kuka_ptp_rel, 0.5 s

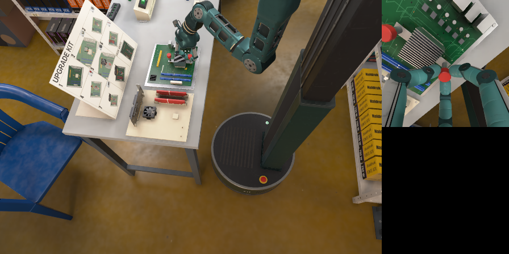R joints 35 -3 111 28 -80 135, 372 -140 64, -1 0 -100, -98 -22 1, 15, tips 0 -17 151, 13 8 151, -13 7 151. Torso joints 823. Base. Camera 158 593 968, 15 -39 -91, -98 -18 -9

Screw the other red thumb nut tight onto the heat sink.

PTP_REL {A1 -0.09, A2 0.01, A3 -0.06, A4 -0.62, A5 0.61, A6 1.32}
GRIP(18.5)
SET_thumb({thumb_x 0.0, thumb_y -7.2, thumb_z 2.6})
SET_index({index_x 8.0, index_y 4.7, index_z 3.8})
SET_middle({middle_x -8.8, middle_y 4.9, middle_z 4.3})
